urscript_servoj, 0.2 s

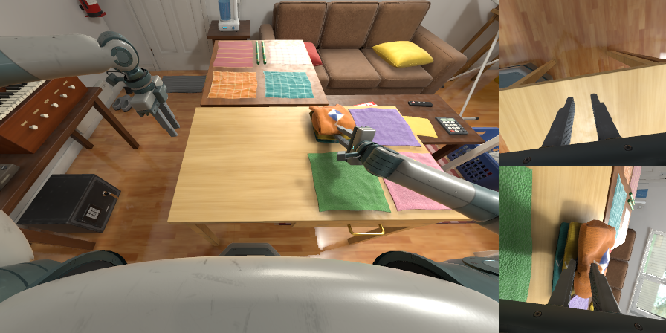R joints 23 68 -47 129 2 -56 164, 617 -378 825, 88 0 -47, 47 0 88, 26. L joints 104 53 -109 109 100 -74 -37, 571 280 894, 0 -14 -99, 100 0 0, 30. Torso joints 628. Base. Head 0 57. Camera 124 0 1339, 54 0 -84, 0 -100 0
servoj([0.3967, 1.1823, -0.8118, 2.2538, 0.0337, -0.9844, 2.8588]) # right
rq_move(203) # right
servoj([1.8209, 0.9320, -1.8942, 1.9066, 1.7495, -1.2950, -0.6499]) # left
rq_move(195) # left
set_torso([0.628])
set_base([0.000, 0.000, 0.0000])
set_head([0.0010, 1.0008])

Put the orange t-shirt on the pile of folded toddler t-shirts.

servoj([0.3821, 1.2063, -0.7748, 2.3007, 0.1143, -1.0239, 2.8224]) # right
set_head([0.0008, 0.9983])
